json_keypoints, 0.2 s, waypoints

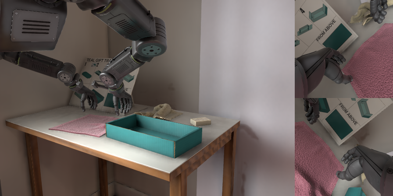R 540 46 792, 0 0 -100, 98 20 0, 32, tips 12 17 104, 17 62 105, 3 62 106, -11 62 102, -23 63 91. L 537 231 787, 0 0 -100, -99 14 0, 46, tips 12 -10 104, 18 -68 105, 3 -68 105, -11 -69 102, -23 -70 92. Base. Camera -332 -656 1082, 82 53 -20, 54 -84 -1
{"right": {"points": [540.0, 46.0, 912.2, 514.4, 40.9, 792.2, 565.7, 51.6, 792.2], "thumb": [12.5, 16.9, 103.9], "index": [17.4, 61.7, 105.0], "middle": [3.0, 62.0, 105.6], "ring": [-10.6, 62.3, 101.8], "little": [-22.7, 63.5, 91.3]}, "left": {"points": [536.7, 230.9, 906.9, 504.1, 235.6, 786.9, 569.3, 226.6, 786.9], "thumb": [12.4, -10.0, 104.3], "index": [17.7, -68.5, 105.1], "middle": [3.4, -68.5, 105.0], "ring": [-10.7, -69.1, 102.4], "little": [-23.4, -70.3, 92.2]}, "base": [0.0, 0.0, 0.000]}

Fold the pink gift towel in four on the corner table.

{"right": {"points": [539.1, 45.6, 910.4, 507.1, 39.1, 790.3, 571.3, 52.6, 790.4], "thumb": [12.5, 10.0, 103.9], "index": [17.4, 68.6, 105.0], "middle": [3.0, 68.8, 105.0], "ring": [-10.6, 69.2, 101.8], "little": [-22.7, 69.3, 91.3]}, "left": {"points": [536.6, 232.0, 901.3, 504.0, 236.9, 781.3, 569.3, 227.9, 781.3], "thumb": [12.6, -10.4, 104.2], "index": [17.7, -68.6, 105.1], "middle": [3.4, -68.5, 104.9], "ring": [-10.7, -69.2, 102.4], "little": [-23.4, -70.5, 92.1]}, "base": [0.0, 0.1, 0.000]}
